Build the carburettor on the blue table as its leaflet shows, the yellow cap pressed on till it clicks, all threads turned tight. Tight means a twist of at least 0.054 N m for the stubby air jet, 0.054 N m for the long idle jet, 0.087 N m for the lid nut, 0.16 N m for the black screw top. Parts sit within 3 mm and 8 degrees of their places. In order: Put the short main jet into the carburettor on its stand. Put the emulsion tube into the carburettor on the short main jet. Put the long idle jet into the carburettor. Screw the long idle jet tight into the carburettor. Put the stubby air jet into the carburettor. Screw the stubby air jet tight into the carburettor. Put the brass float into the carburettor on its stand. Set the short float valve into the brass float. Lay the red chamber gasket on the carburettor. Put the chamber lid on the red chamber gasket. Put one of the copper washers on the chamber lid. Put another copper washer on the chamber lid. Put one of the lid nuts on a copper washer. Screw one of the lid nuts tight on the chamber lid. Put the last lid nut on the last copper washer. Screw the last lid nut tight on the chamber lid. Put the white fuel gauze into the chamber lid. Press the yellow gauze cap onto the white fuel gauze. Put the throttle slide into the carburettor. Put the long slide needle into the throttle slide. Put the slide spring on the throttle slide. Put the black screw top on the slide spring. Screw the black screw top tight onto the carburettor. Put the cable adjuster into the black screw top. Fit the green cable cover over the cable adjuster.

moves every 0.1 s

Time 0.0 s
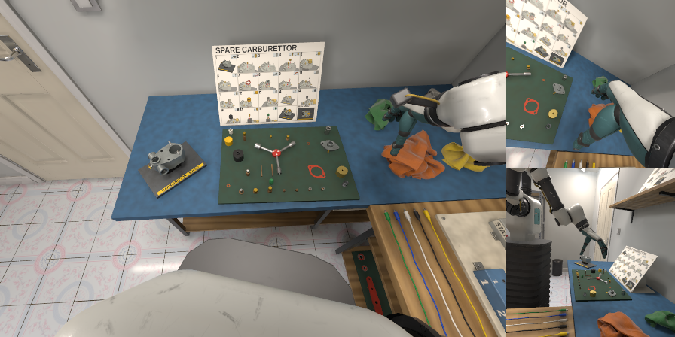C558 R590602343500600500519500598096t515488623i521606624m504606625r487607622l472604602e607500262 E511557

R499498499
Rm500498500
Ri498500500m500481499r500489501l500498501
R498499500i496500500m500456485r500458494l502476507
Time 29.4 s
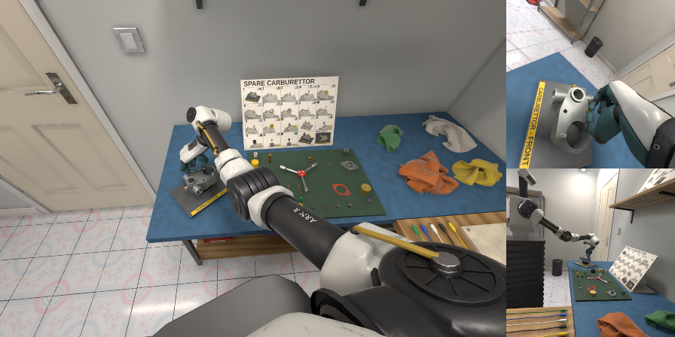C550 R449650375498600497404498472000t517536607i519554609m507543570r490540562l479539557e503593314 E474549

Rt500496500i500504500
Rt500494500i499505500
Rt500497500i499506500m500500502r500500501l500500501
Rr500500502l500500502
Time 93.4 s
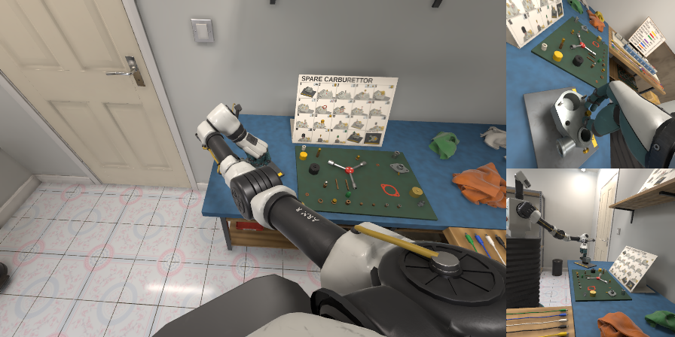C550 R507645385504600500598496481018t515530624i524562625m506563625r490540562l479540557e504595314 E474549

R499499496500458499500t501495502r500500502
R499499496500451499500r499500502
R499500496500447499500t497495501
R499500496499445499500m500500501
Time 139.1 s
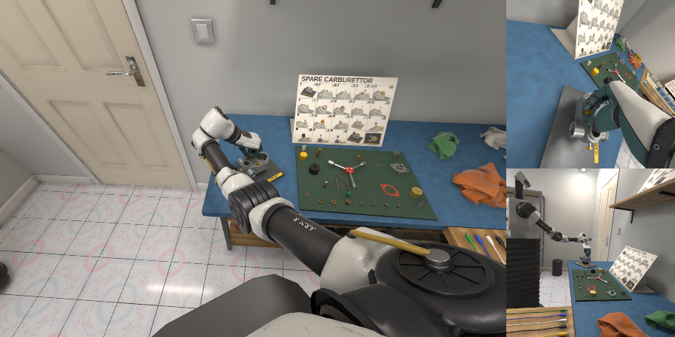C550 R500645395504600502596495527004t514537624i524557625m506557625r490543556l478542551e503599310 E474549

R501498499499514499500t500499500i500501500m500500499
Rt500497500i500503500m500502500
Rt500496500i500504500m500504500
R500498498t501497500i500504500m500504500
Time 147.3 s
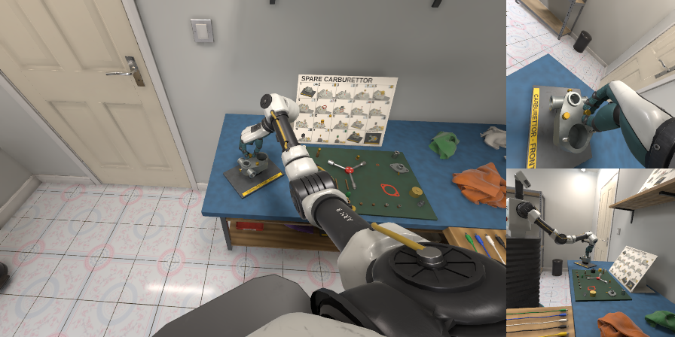C550 R500645395495600500400495494007t516534625i524557626m507556626r490540566l478539560e536600321 E474549

R500498498499483500500t500516495i498494497m499496497r500500497l501500497
R500498498500497500500t500517495i498492497m499495498
R500498498500514500500r500500497l501500497
R499498497499526500500r500500497l501500497
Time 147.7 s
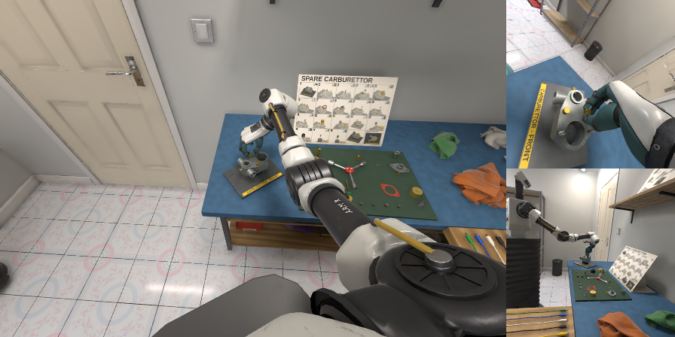C550 R500645395495600500401495487004t516537625i524558626m506555624r491540563l479539557e535597322 E474549

R499498497499537500500i498490497
R498498497499545500500r500500497l500500498
R498498497500550500500r499500497l500500498
R498498498500551500500
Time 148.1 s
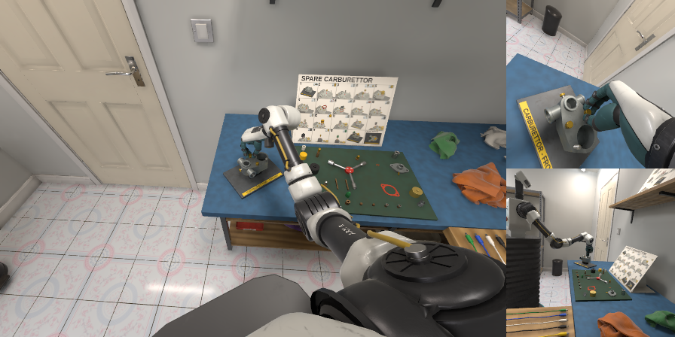C550 R500645394496600502411496544004t515537625i524557626m505555625r491540560l479539554e540613309 E474549

R498498498500552500500
R498498498500553500500t503515494r500501498l500501499
R498498499500552500500
R498499499500552500500
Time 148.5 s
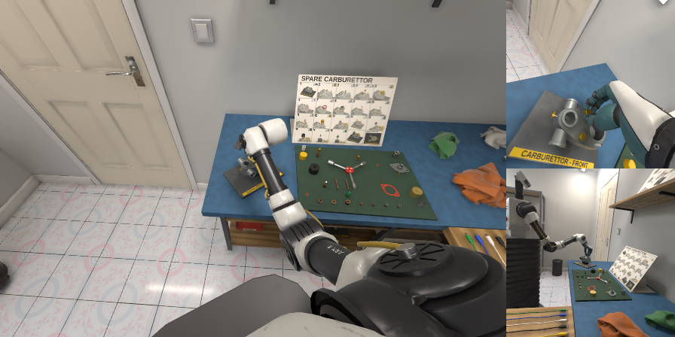C550 R500645394498600504463495593004t515537624i524557626m505555625r490540558l479540552e531621297 E474549

R498498499500552499500t503515495i498491496r500501499l500501499
R498498499500552499500
R498498500500552499500
R498498500500552499500r500502499l500501499
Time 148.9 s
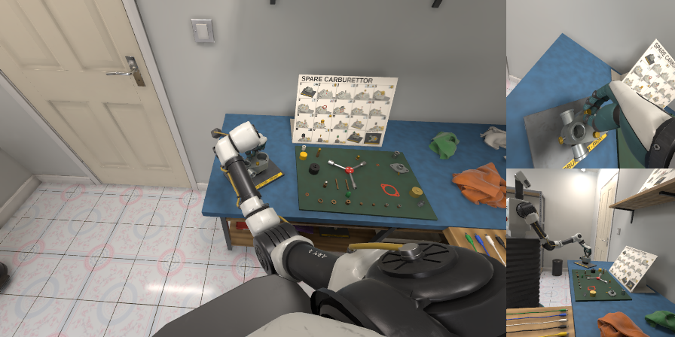C550 R500645394500600505533496594004t514537624i524557625m505555625r490541557l478541551e515618295 E474549

R498498500499553499500
R499498500499553499500
R499498500499548498500
R499498500499542498500t505515495
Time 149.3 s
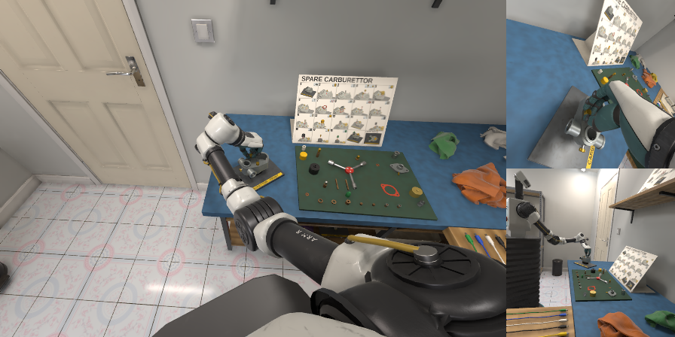C550 R500645395503600503587496549004t514537624i524556625m505556625r490543556l478542551e505605306 E474549

R500498499500533499500t504510497i498494498m500497499
R500498499500519500500t501502500i500499500m500499500
Rt500498500i500502500m500501500
R501498498499502499500t500496500i500503500m500503500
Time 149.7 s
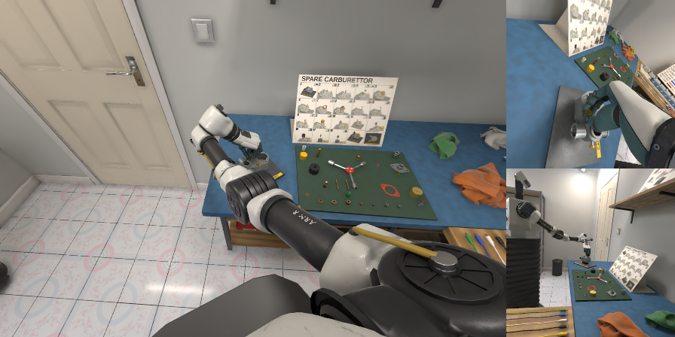C550 R500645395504600502598495521006t514536625i524558626m505556625r490543556l478542551e502594313 E474549

Rt500495500i500505500m500505500
Rt500496500
R500498498500500500500i500502500m500502500
hold
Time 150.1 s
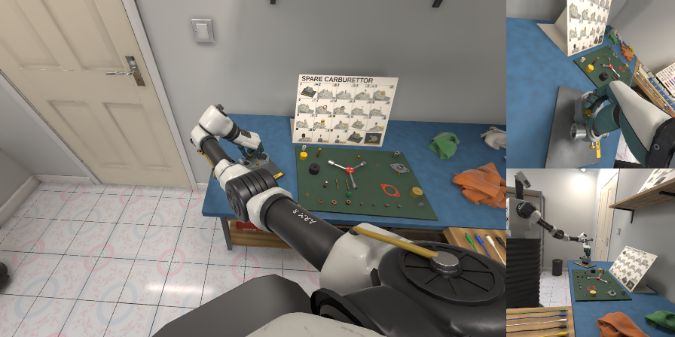C550 R500645394505600501598495520015t514531625i524562626m505561625r490543556l478542551e502593313 E474549

Rr500500501l500500501
hold
R499498499500491500500
R499498499500478500500
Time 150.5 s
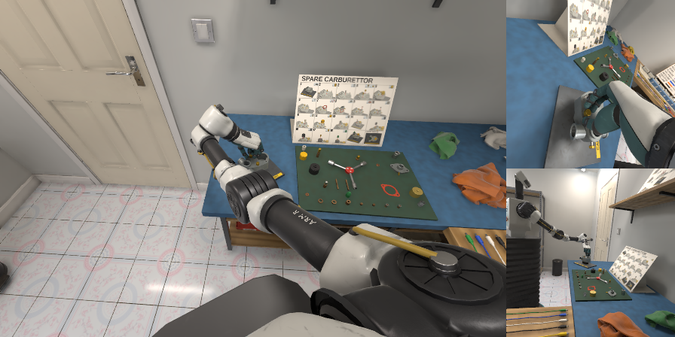C550 R500645394505600501597495524015t514531625i524562626m505561625r490543557l478542552e502595312 E474549

R500499498500467500500t501500500m500501500r500498503l500500501
R500498497500459500500m501501500r500498504l501497503
R501499497501453500500r500499504
R501499498501451500500r500500502l501498503
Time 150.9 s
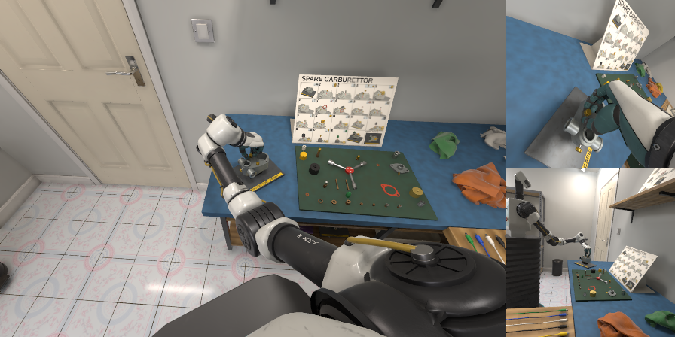C550 R500645394503600503570496571015t515531624i524562626m506562625r491541560l478539554e508611300 E474549

R501499499501449500500r500500502
R501499499501448500500r500500502
R501499499501448500500l500500501
R500499499500448500500
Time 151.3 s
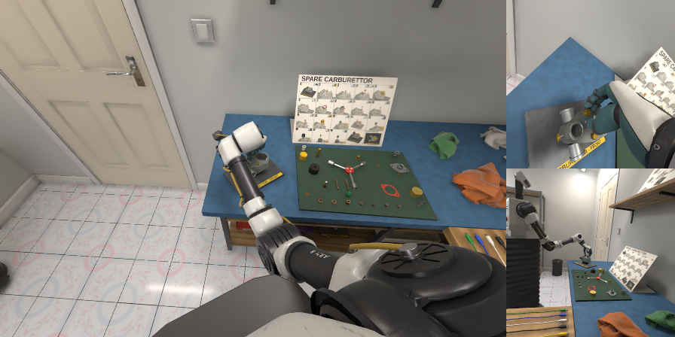C550 R500645394500600505506495600015t515531624i524562626m506562625r491541563l479539556e521620294 E474549

R500499499500448500500l500500501
R500499499500448500500
R500499499500448501500
R500499500499448501500t499499500
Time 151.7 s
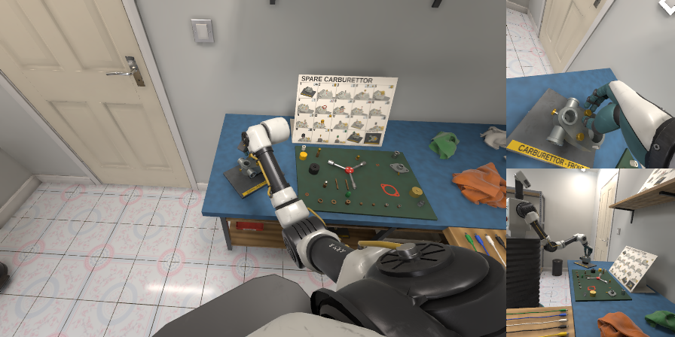C550 R500645394498600504438495578015t515532624i524562626m506562625r491541563l479539557e536619300 E474549

R501499500499448501500t499505500i500494500m500496500r500499503l500500503
R501498500499448501500
R500498500499449501500t500504500i500494499m500496500
R499498500499457501500t499498500i500493499m500495500
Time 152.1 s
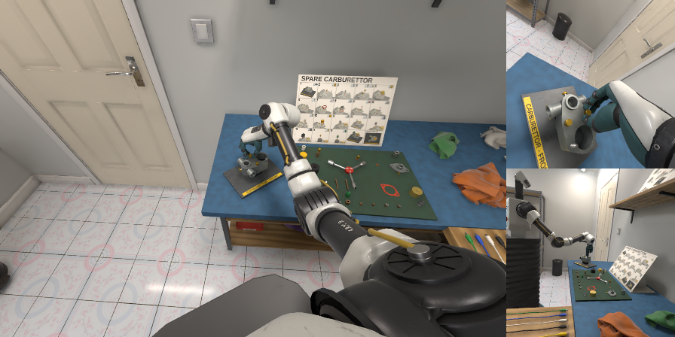C550 R500645395496600501402496518007t516535625i524557626m506558625r491540566l478539559e539607315 E474549

R499498500500464501500t499503499i499497499m500499500
R500498499500474500500t498510497i498495499m500498499r499500498l501500498
R500498498499486500500t499516495i498494497m500496497r500500497
R500498498499501500500l501501497
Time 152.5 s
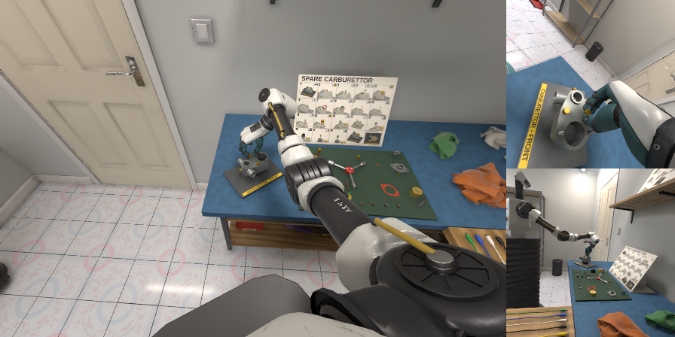C550 R500645395495600500402495480005t516536624i524557626m506556625r490540564l479539558e534594324 E474549

R500498498499517500500t500515495i498491497m500495498r500500497
R500498497500528500500r500500497l501500497
R499498497500538500500l500500498
R499498498500546500500m499494497r500500497l500500498
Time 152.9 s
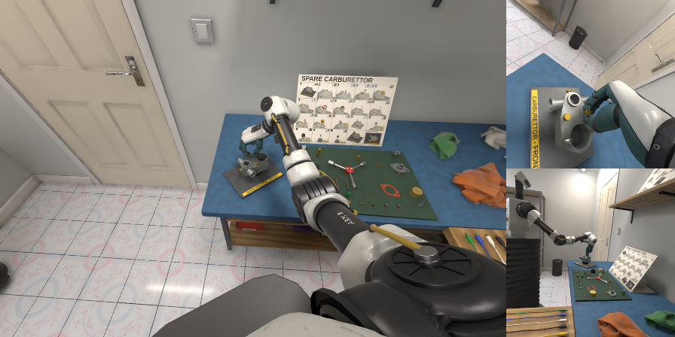C550 R500645394496600501401496515005t515536624i524556626m507557625r490540561l479539555e539606315 E474549

R499498498500550501500l500500498
R499498498500552501500
R498499498500552500500r500501498l500501498
R498499498500552499500
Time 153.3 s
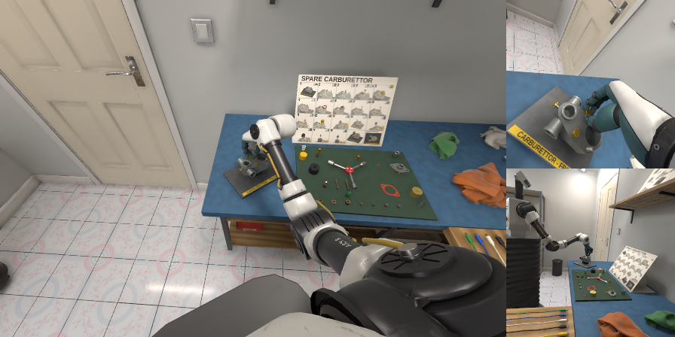C550 R500645394496600504435495576004t514536624i524556626m506556625r491540559l479540553e537619301 E474549

R498498499500552499500
R499499499500551499500t504514496r499501499l500501499
R499499499500551499500
R499499499500552499500
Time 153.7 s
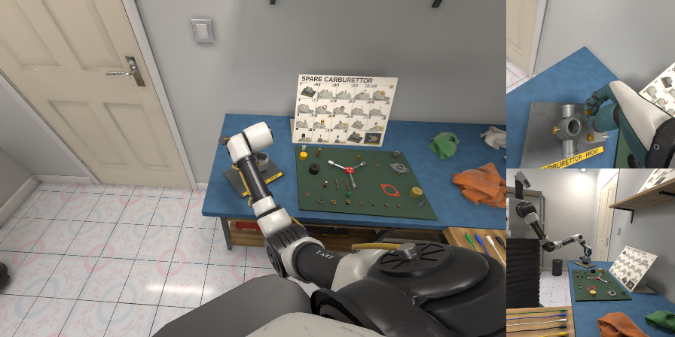C550 R500645394499600505502495600004t515537624i524556626m506556624r490541557l478541552e522621294 E474549

R498499499499552499500t503514495m500495498r500501499
R498499499499552499500
R499499500499551499500
R499499500500550499500
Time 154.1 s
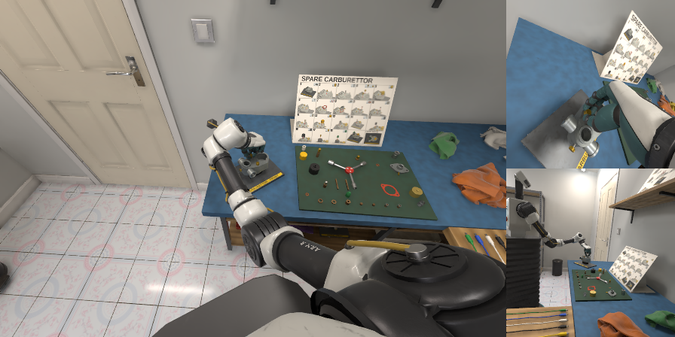C550 R500645394503600504568496574004t515536624i524556626m506556625r490542556l478541551e509612300 E474549

R499499499500546499500
R499499499499540499500
R500499499499532500500t502509498i499495498m500497499
R500499499499518500500t501501500i500499500m500499500
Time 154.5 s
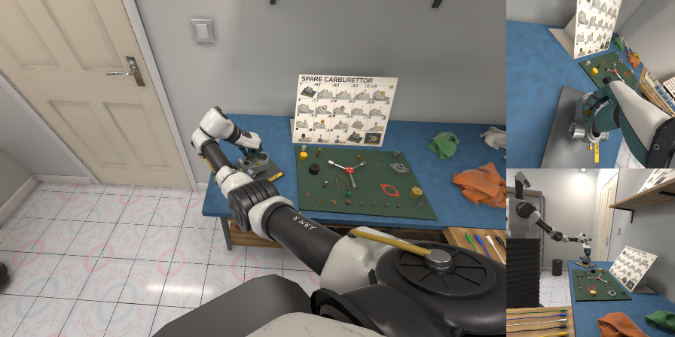C550 R500645395505600502596495526004t514537624i524556626m506556625r490542556l478541551e502596312 E474549

Rt500498500i500502500m500502500
R500499498499501500500t501496500i500504500m500504500
Rt501495500i500505500m500505500
hold
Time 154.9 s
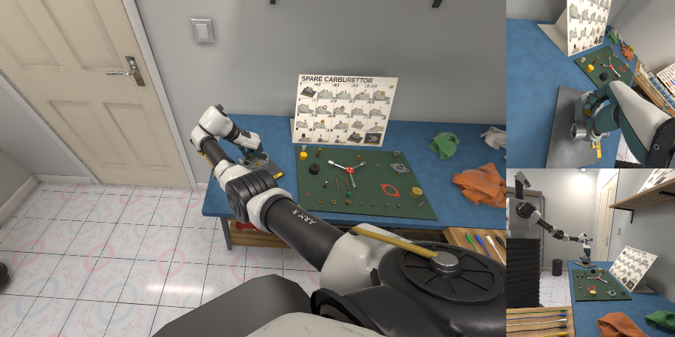C550 R500645394505600502598495520011t514533624i524559626m506560625r490542556l478541551e502593313 E474549

Rm500501500
Rt500497500
R500498498500490500500
R500498498500477500500t500497500
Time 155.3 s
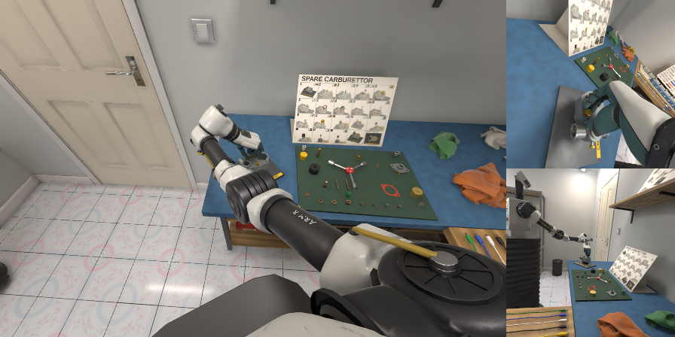C550 R500645394505600501597495525016t514530624i525562626m506561625r490542556l478541551e502595312 E474549

R500499497500466500500t500501500i499502499r500499502l500499502
R500499497500458500500t500501500r500498503l500499503
R501499498500453500500l501499502
R501499498501450500500t500501500r500500502l500500502
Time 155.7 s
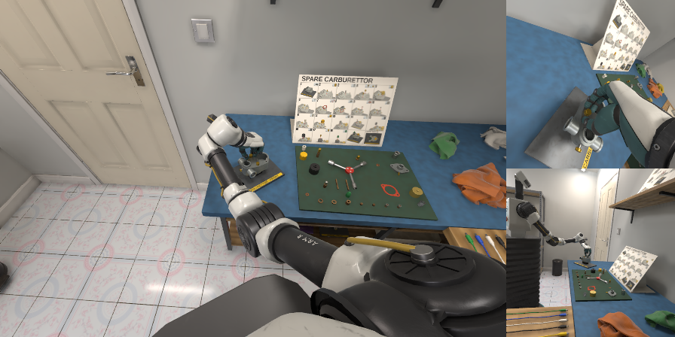C550 R500645394503600503570496572016t515531624i524563625m506561625r490540559l478540554e509611300 E474549

R501499499501448500500
R501499499501448500500t499500500l500500501
R501499499501448500500m500501500
R500498499501448500500
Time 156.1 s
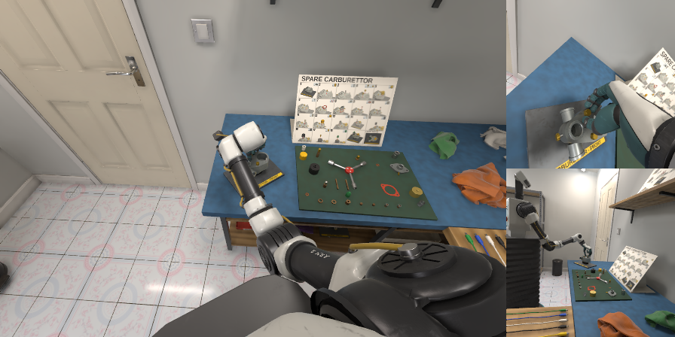C550 R500645394500600504504496600015t515532624i524564625m506561625r490541560l478540555e521620294 E474549

R500498499500448500500
R500498499500448501500
R500498500500448501500
R500498500500447501500
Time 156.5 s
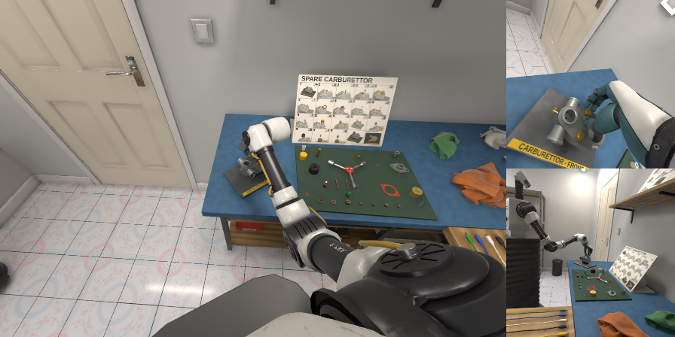C550 R500645394498600504437496577016t514532624i524564625m506562625r490541560l478540555e536619301 E474549

R500498500499448501500t500504500i500496500m500496500r500499506l501499505
R500498500499447501500
R500498500500450501500i500495500m500496500
R500498499500457501500t500498500i500495500m500496500
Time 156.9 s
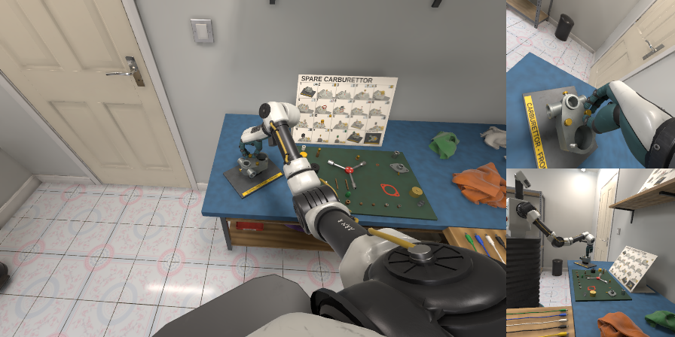C550 R500645394496600501401496516009t516535624i524560625m506558625r490540566l479539560e539606315 E474549

R500498499499465501500i500495500m500496500
R499498499499475501500t499500500i500499500m501500500
Rt500506499i499498499m500499499r500500499l500500499
R501498498500503500500t500512497i499496498m500497498r500500497l500500497
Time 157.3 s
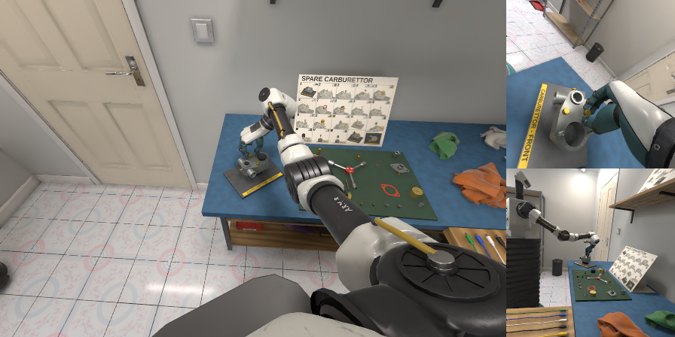C550 R500645394495600499402495480008t516534624i524558626m506557625r490540566l479539560e534594324 E474549

R501498498500518500500t501514495i499494497m499495497
R500498497500529500500t501512496i499493497m500494497r500500497l501500497
R499498497500539500500t501507498i499494498m500495498r500500497l501501498
R499498497500546500500t501508498r500500497l501501498
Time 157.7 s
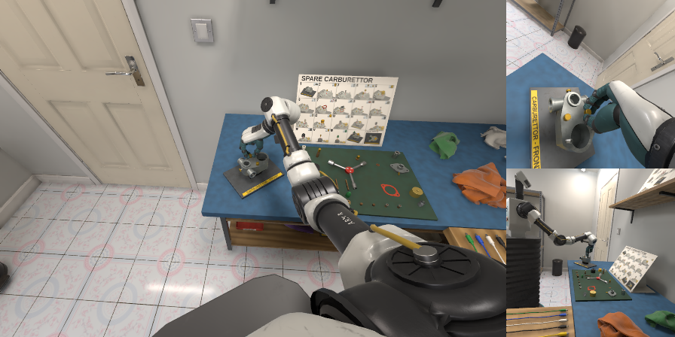C550 R500645394496600501401496516005t515537623i524557625m506556625r490540562l479540556e540606315 E474549

R498498497500551500500t502509497i498494498m500494498r500500497l500500498
R498498497500552500500t502511497i498493498r500500497l500500498
R498498498500552500500t502512497m499493497l500500498
R498498498501552500500t502512496r500501498l500501498
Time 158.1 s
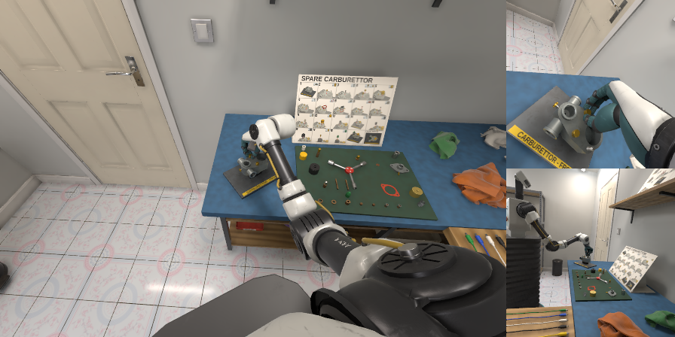C550 R500645394497600503436496577005t515537624i524557625m506556625r490540559l479540553e537619301 E474549

R498498498501552500500l500501498
R498498499500553499500m500494497r500501498
R498498499500553499500
R498498499500552499500
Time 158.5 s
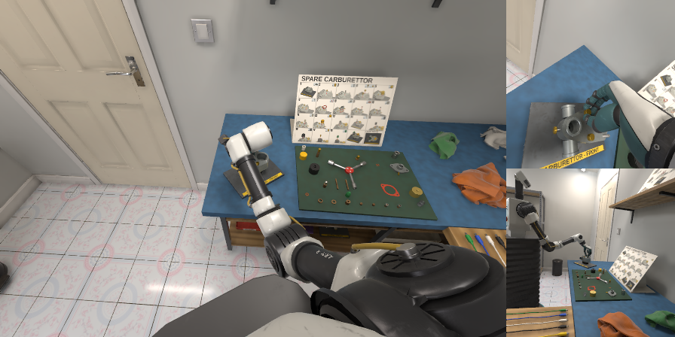C550 R500645394499600504504496600004t515537624i524558626m505555625r491541557l478541552e521620294 E474549

R498498499500552499500i498492497r499502499l500501499
R498498500499552499500
R498498500499553499500
R499498500500551499500
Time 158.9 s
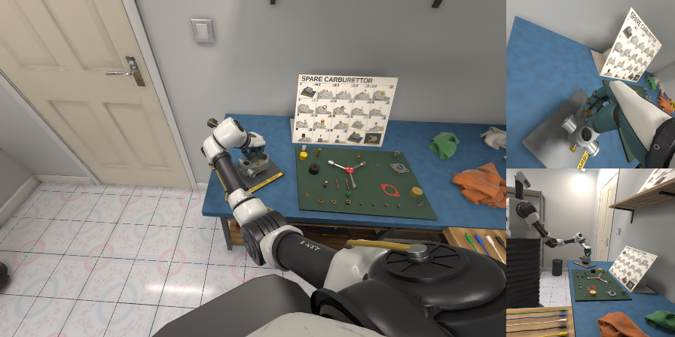C550 R500645394502600503570496572004t515537624i523557625m506555624r490542556l478542551e509611300 E474549

R499498499500545498500
R499498499499539499500
R500498499499529499500t502506498i499496499m500498499
R500498499500516499500t500499500i500499500m500499500
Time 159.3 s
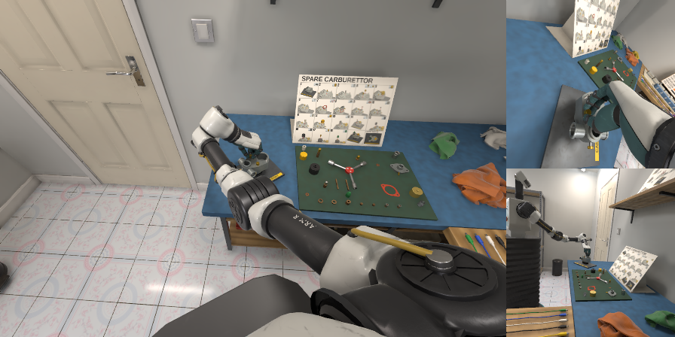C550 R500645394505600501597495524004t514536624i523557625m506555624r490542556l478542551e502595312 E474549

Rt500498500i500502500m500502500
R500498498t500496500i500504500m500504500
hold
hold
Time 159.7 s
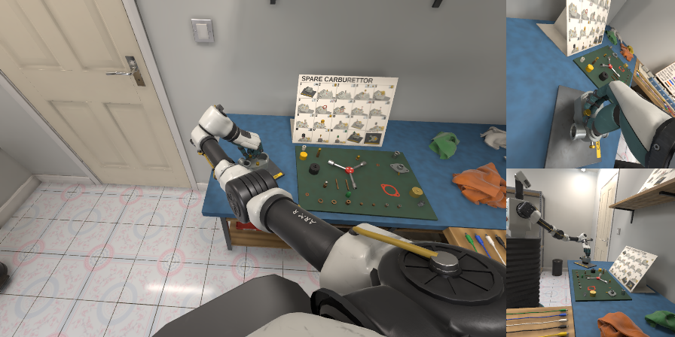C550 R500645394505600501598495520011t514533624i523560626m505558625r490542556l478542551e502594313 E474549

Ri500501500
R499498499500497500500
R499498499500486500500
R500498498500474500500i500501500m500502500r500499502l500499502
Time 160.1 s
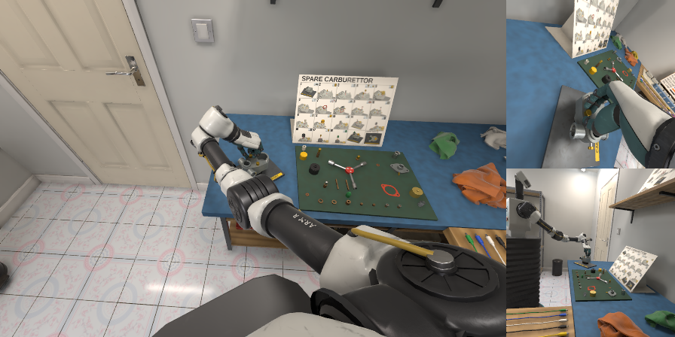C550 R500645394505600501594495532013t514532624i523561626m505559625r490542556l478542551e503596311 E474549

R501499497500464500500r500500503l500498504
R501498497500457500500r500499504l500499503
R500499498500451500500t501500501r500500503l500500502
R501498498501449500500l501500502
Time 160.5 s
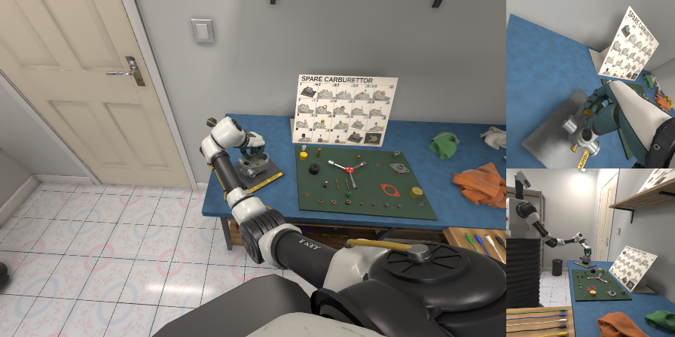C550 R500645394503600503558496581014t515532624i523562626m506561625r490542560l478541554e509612299 E474549

R501498498501449500500r500500502
R501499499501448500500t500499500m501501501
R501499500500448500500l500499501
R501499499500448500500r500499501
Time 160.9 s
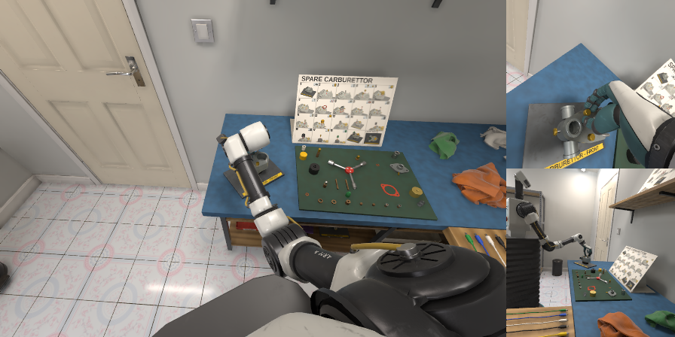C550 R500645394500600505490495599015t515532624i523562626m506562625r490541562l478540556e522620294 E474549

R500499499500448501500t499499500
R500498499500448501500r500499501l501500501
R500498499500448501500r500500501
R500498500499448501500
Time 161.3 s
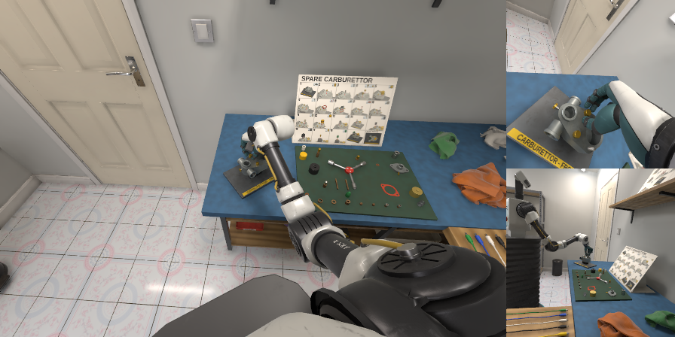C550 R500645394497600504426495567015t515532624i523562626m506562625r490541563l479540557e537618301 E474549

R500498500499448501500t500504500i500495500m500495500r500500503l500499503
R500498500499448501500
R500498499499452501500t500504500i500494500m500494500
R500498499499460501500t499499500i500494500m500499500
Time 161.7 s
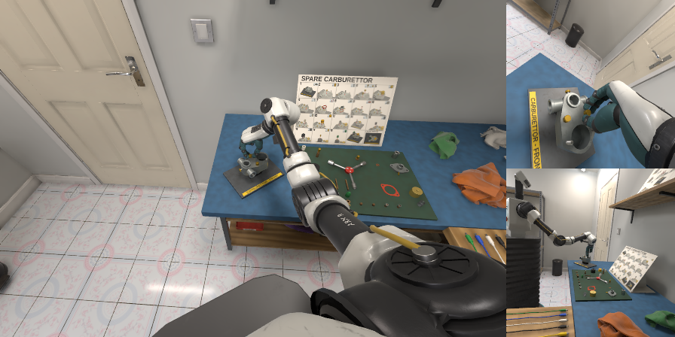C550 R500645394495600500400495504008t516535624i524558626m506557626r490540566l478539560e539605316 E474549

R500498499500467500500t499502499i500498499m500498499
R500498498500479500500t500508498i499496498m500496498r500500499l500501498
Rt500513496i498495497m499494497r500500497l501500497
R500498498500508500500t500510497i499496498m499496498l501501497
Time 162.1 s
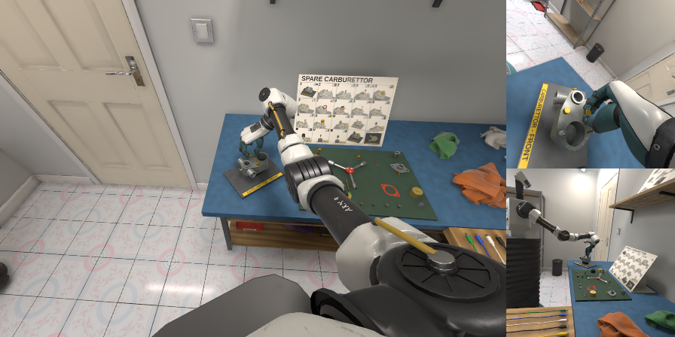C550 R500645394495600499402495481006t516536624i523557625m506556625r490540564l479539558e534594324 E474549

R500498498500522500500i499495498r500500497l501501497
R500497498500533500500t500509497m500496498r500500497
R499498498500541500500t501510497i499494498m500495498l500500498
R499498498500548500500t501511496m500494497r500500497l500500498
